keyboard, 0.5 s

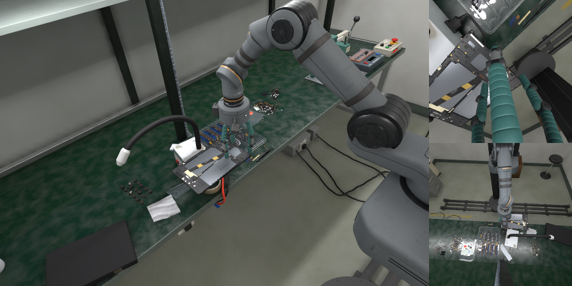R 20 667 737, 1 100 0, 75 -1 67, 82. Base. Camera 820, -6 65 76, 100 9 0

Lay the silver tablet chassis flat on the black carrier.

> j1 x10 B -1 154 -0.1
